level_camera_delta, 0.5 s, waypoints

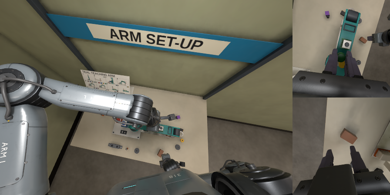R 133 830 -162, 0 100 0, -19 0 98, 45. L 64 565 62, 30 95 -4, -12 0 -99, 21. Base. Camera 1704, 0 93 36, 100 0 0

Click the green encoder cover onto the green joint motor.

R500500500500500500500 L530519480500507499489 B500500500
